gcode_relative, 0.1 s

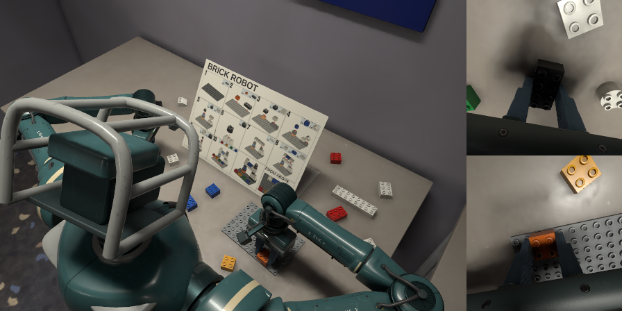R 281 -132 29, -15 0 -99, 5 100 -1, 31. L 335 383 20, -6 13 -99, -90 -43 0, 31. Base. Camera -72 -341 856, 50 44 -74, 64 -76 -2

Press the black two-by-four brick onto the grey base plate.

T1 G91 G1 X0.0 Y0.1 Z-4.2 A0.0 B0.0 C0.0 S20.6
T2 G91 G1 X0.0 Y0.0 Z0.0 A0.0 B0.0 C0.0 S20.8
